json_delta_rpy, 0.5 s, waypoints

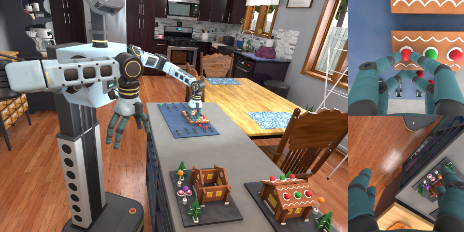R 332 -290 290, 0 0 -100, 36 93 0, 112, tips 19 -66 131, 19 66 131, -19 66 131, -19 -66 131. L 427 416 49, -2 0 -100, 84 53 -2, 11, tips 19 14 130, 19 -14 130, -19 -4 131, -19 7 131. Base. Camera 611 -831 653, -22 87 -43, 96 28 8

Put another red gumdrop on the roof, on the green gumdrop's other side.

{"right": {"position": {"x": -0.3, "y": 0.0, "z": 0.2}, "index": {"index_x": 0.0, "index_y": -0.1, "index_z": 0.0}, "middle": {"middle_x": 0.0, "middle_y": -0.1, "middle_z": 0.0}, "ring": {"ring_x": 0.0, "ring_y": 0.1, "ring_z": 0.0}}, "left": {"position": {"x": 0.0, "y": -0.3, "z": 0.5}, "rotation": {"roll": -0.1, "pitch": 0.0, "yaw": 0.0}, "grip": 0.17, "thumb": {"thumb_x": 0.0, "thumb_y": 5.0, "thumb_z": 0.0}, "index": {"index_x": 0.0, "index_y": -4.4, "index_z": 0.1}, "middle": {"middle_x": 0.0, "middle_y": -4.9, "middle_z": 0.2}, "ring": {"ring_x": 0.0, "ring_y": 4.5, "ring_z": 0.1}}, "base": {"forward": 0.1, "left": -0.2, "turn_left": 0.0}}
